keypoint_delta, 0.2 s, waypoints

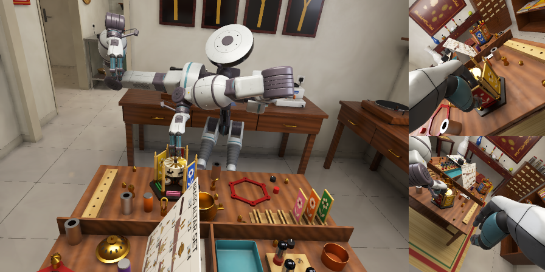R -382 321 1232, 0 100 0, 13 0 -99, 24, tips 21 35 153, 30 80 155, 6 81 154. L -80 590 1021, 4 99 -12, 1 12 99, 16, tips 19 -40 153, 30 -76 154, 6 -76 154. Base. Camera 1475, 4 44 90, 100 -8 0

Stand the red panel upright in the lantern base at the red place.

R500500500t501499500i500500500m500500500 L502494500498501504498499495t500500500m500500500
